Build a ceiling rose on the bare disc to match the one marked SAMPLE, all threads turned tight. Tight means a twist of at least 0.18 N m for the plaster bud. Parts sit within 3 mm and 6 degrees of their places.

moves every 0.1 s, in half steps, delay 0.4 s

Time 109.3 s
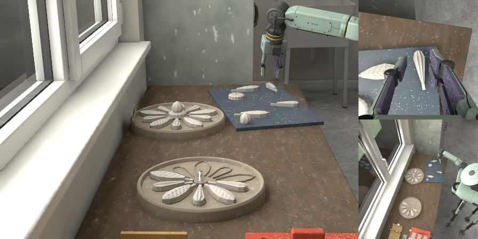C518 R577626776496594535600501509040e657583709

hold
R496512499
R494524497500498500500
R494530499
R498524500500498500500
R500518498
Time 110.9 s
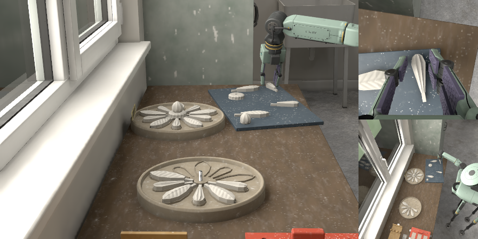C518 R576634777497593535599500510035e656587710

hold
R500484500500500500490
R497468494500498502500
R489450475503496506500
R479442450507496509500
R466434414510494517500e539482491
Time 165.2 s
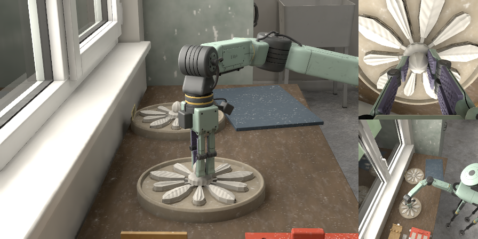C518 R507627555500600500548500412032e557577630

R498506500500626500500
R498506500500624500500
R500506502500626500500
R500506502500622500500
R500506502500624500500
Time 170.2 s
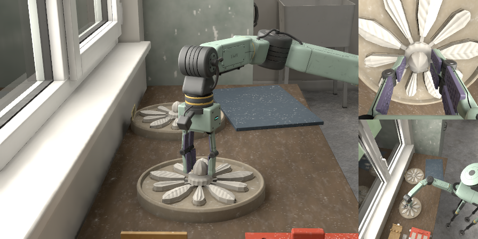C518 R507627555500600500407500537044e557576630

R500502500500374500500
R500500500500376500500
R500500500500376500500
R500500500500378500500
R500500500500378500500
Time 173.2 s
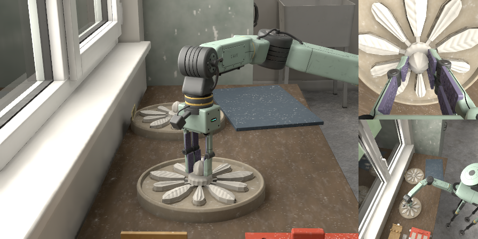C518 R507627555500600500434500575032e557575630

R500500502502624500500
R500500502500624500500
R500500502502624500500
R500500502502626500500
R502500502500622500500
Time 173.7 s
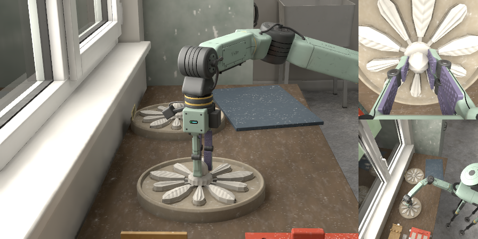C518 R507627555500600500540500592032e558571630

R502500502500616500500
R500500500500576500500
hold
R500500500
hold
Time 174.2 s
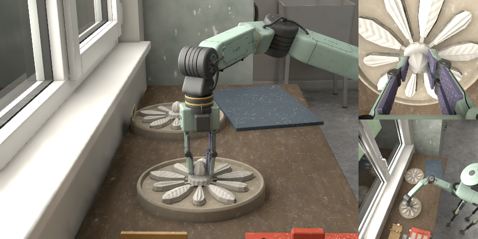C518 R507627555500600500600500505032e560566629

R500500500500500500512
hold
hold
hold
R500500500500492500500
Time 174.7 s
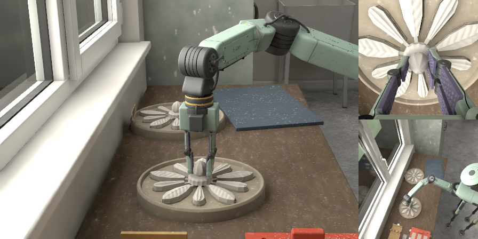C518 R507627555500600500598500482032e561564628

R500500500500450500500
R500500500502404500500
R500500500502382500500
R502500500500378500500
R500500500500376500500
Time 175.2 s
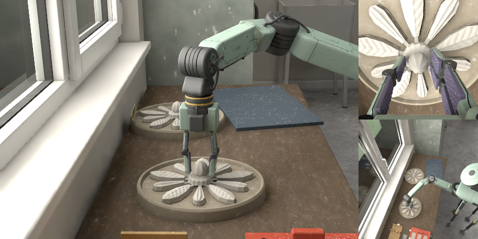C518 R507627555500600500599500488044e561564628

R500500500500376500500
R500502500500376500500
R500502500500378500500
R500500500500374500500
R500500500500376500500
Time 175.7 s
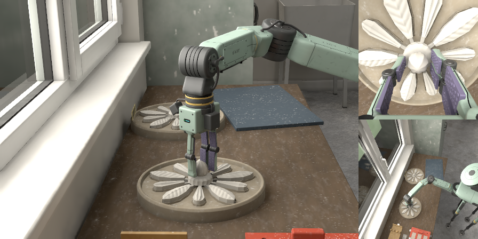C518 R507627555500600500558500582044e559569629

R500500500500374500500
R500500500500378500500
R500500500500378500500
R500500500500378500500
R500500500502376500500
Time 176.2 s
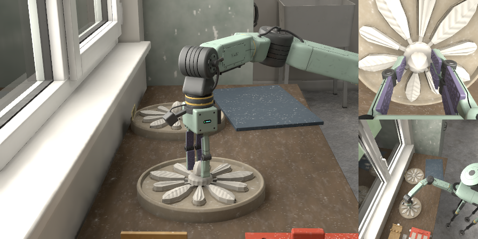C518 R507627555500600500451500587044e558574630

R500500500502374500500
R500500498500376500500
R500500500500376500500
R500500500500378500500
R500500500500376500500
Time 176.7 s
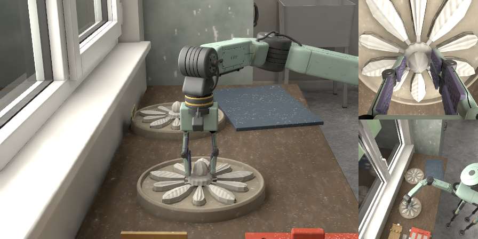C518 R507627555500600500400500495044e557577630

R500500500500376500500
R500500500500376500500
R500500500500378500500
R500500500500384500479
R500500500502426500500
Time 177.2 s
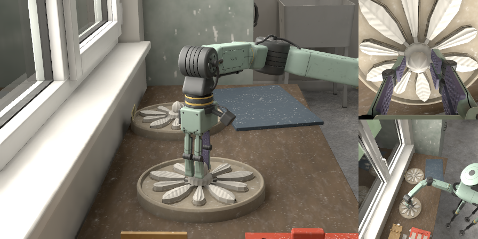C518 R507627555500600500463500407044e556580630

R500500500502470500500
hold
hold
hold
R500500500500508500500
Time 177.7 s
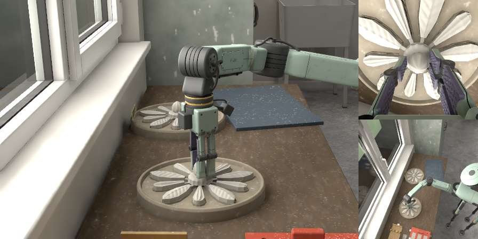C518 R507627555500600500548500412037e556582630

R500500500500550500500
R500500500500596500500
R500500500500620500500
R500500500500620502500
R500500500500622502500
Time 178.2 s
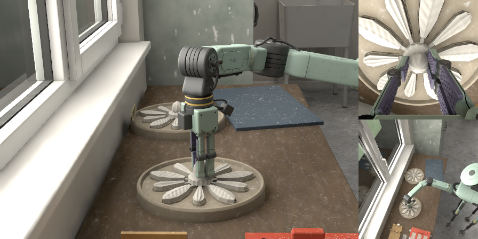C518 R507627555500600500543500410032e556581630

R500500500500624500500
R500500500500624500500e503498504
R500500500500622500500
R500500500500622500500
R500500500500626500500
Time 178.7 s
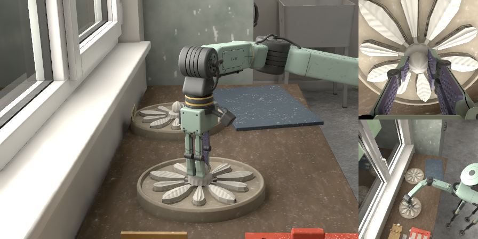C518 R507627555500600500441500419032e556579630

R500500500500626500500
R500500502500622500500
R500500502500626500500
R500502502502624500500
R500502500502626500500
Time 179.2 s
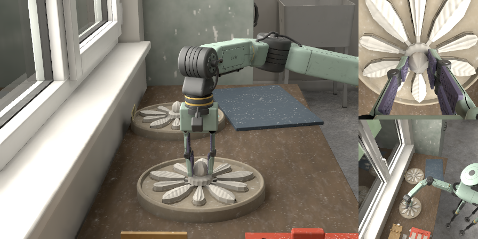C518 R507627555500600500402500517032e557577630

R500502500500626500500
R500502502500624500500
R500502502502624500500
R500502502500624500500
R500502502500624500500
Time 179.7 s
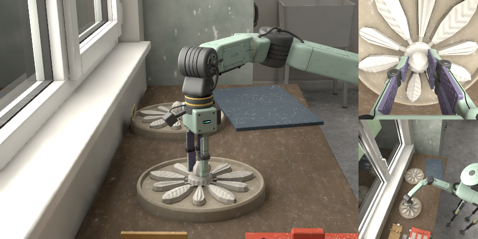C518 R507627555500600500474500596032e558574630

R500502502500624500500
R500502500500624500500
R500502500500624500500
R500502500500616500500
R500502502500576500500
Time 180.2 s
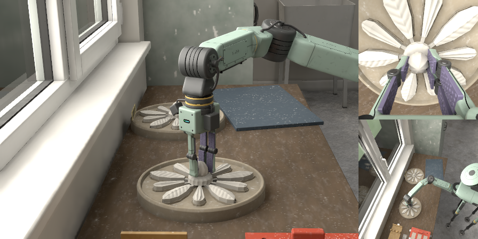C518 R507628555500600500575500566032e559569630

R500502502500530500500
hold
hold
R500500500500500500512
hold
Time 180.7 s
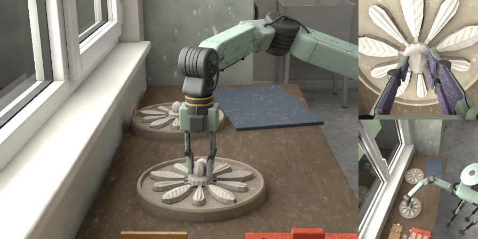C518 R507628555500600500599500483032e561565628

R500500500
hold
R500500500500492500500
R500500500500450500500
R500500500500404500500
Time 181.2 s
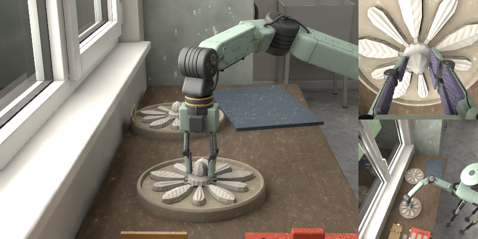C518 R507628555500600500598500482043e561565628

R500500500500380500500
R500500500500374500500
R500500500500374500500
R500500500500378500500
R500500500500376500500
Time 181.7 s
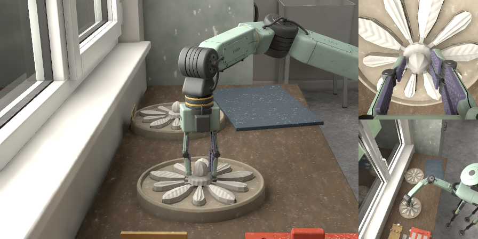C518 R507628555500600500596500527044e560566629

R500500500500376500500
R500502500500374500500
R500500498500378500500
R500500498500376500500
R500500500500376500500
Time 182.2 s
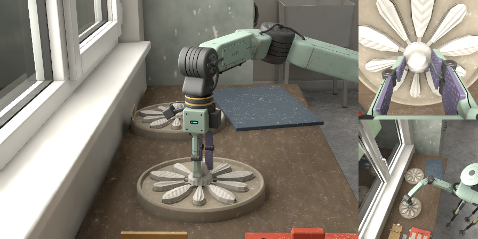C518 R507628555500600500517500599044e558571630

R500500500500376500500
R500500500500374500500
R500500500500376500500
R500500500500374500500
R500500500500376500500
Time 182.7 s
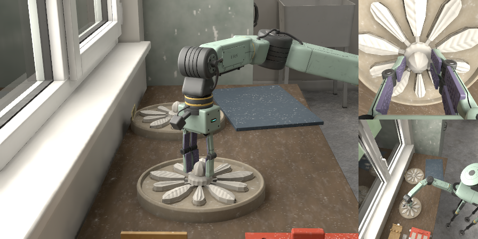C518 R507628555500600500419500558044e557575630

R500502500500376500500
R500502500500374500500
R500500500500376500500
R500498500500376500500
R500500500500378500500
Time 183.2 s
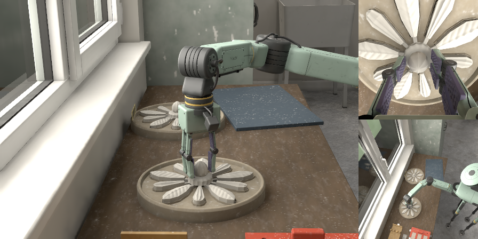C518 R507628555500600500412500452044e557578630

R500502500500376500500
R500500500500382500479
R500500500500426500500
R500500500500472500500
hold
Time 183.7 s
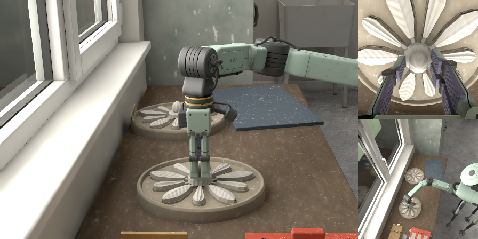C518 R507628555500600500506500400044e556581630

hold
hold
R500500500500510500500
R500500500500550500500
R500500500500596500500
